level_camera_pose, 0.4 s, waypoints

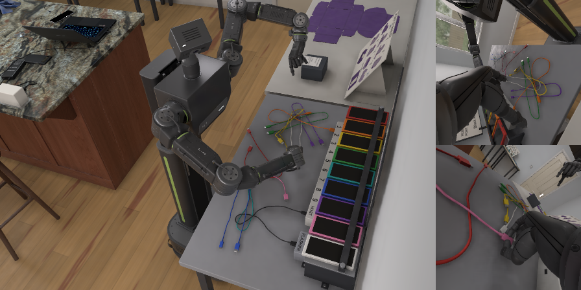R 170 1361 1209, 15 97 18, 1 -18 98, 1, tips 14 29 89, 15 47 91, 5 38 53, -8 36 47, -18 35 43. L 240 1155 1581, 32 91 -25, 68 -4 73, 61, tips 13 11 103, 13 -89 104, 5 -37 63, -8 -34 56, -18 -33 50. Base. Camera 1370, -8 71 70, 99 11 0
R542840552515597518501482598001t500500500i500500500m500500500r500500500l500500500 L560789645532591475568496573061t500500500i500500500m500500500r500500500l500500500 B500500500

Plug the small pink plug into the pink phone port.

R532819549533593514486490599000t505518488i503485491m500500499r499501499l500501499 Li500499500m500500501l501500500
